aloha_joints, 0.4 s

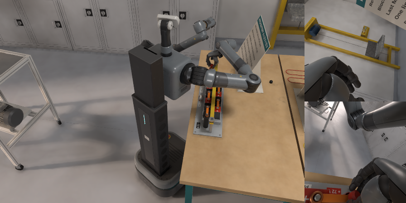R joints 54 62 -48 124 99 -66 -26, 458 -43 124, 0 0 -100, -6 100 0, 17, tips 17 28 123, 25 60 125, 6 61 124, -14 42 57. L joints 43 24 -31 110 -14 -88 16, 654 142 280, 53 49 -70, -85 28 -45, 20, tips 17 -28 123, 25 -65 124, 6 -65 124, -13 -40 66. Torso joints 581. Base. Camera -846 -915 1229, 46 56 -68, 73 -68 -7
[0.754, 0.416, -0.542, 1.928, -0.250, -1.533, 0.287, 0.21, 0.017, -0.028, 0.123, 0.025, -0.065, 0.124, 0.006, -0.065, 0.124, -0.013, -0.040, 0.066, 0.947, 1.076, -0.831, 2.166, 1.731, -1.155, -0.459, 0.18, 0.017, 0.028, 0.123, 0.025, 0.060, 0.125, 0.006, 0.061, 0.124, -0.014, 0.042, 0.057, 0.581, 0.000, 0.000, 0.000]

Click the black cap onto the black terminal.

[0.755, 0.416, -0.543, 1.929, -0.252, -1.535, 0.287, 0.20, 0.017, -0.028, 0.123, 0.025, -0.065, 0.124, 0.006, -0.065, 0.124, -0.013, -0.041, 0.066, 0.961, 1.150, -0.757, 2.192, 1.804, -1.195, -0.403, 0.56, 0.017, 0.010, 0.123, 0.027, 0.079, 0.125, 0.006, 0.080, 0.124, -0.013, 0.040, 0.065, 0.581, 0.000, 0.000, 0.000]
